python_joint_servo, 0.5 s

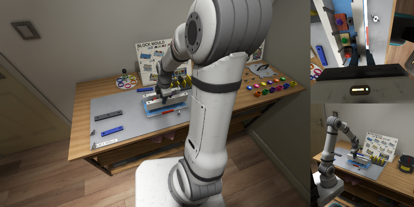R joints -7 16 123 0 41 84, 474 49 119, 0 0 -100, -98 -21 0, 22. Torso joints 452. Base. Camera 0 142 678, 63 -6 -77, -10 -99 0
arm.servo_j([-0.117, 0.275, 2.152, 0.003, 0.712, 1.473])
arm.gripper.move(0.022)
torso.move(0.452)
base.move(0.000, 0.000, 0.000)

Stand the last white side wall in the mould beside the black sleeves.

arm.servo_j([-0.116, 0.350, 2.184, 0.000, 0.604, 1.475])
arm.gripper.move(0.012)
